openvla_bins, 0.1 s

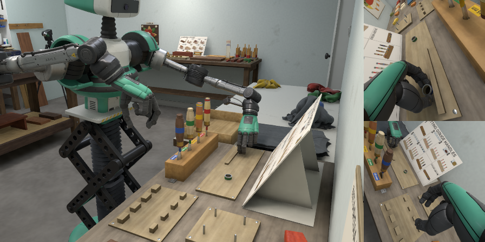R -114 4 839, 0 95 32, 99 -5 13, 34, tips 15 22 125, 24 71 126, 6 71 126, -10 41 66, -21 39 59. L 243 112 1240, 0 95 32, 29 -31 91, 23, tips 15 -28 124, 23 -65 126, 6 -65 125, -10 -40 66, -21 -39 60. Base. Camera 524, 0 -95 -32

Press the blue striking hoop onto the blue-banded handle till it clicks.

128 128 128 128 128 128 90 128 128 128 128 128 128 128 128 128 128 128 128 128 128 128 128 128 128 128 128 128 15 128 126 127 128 129 128 128 129 128 128 128 128 128 128 128 128 128 128
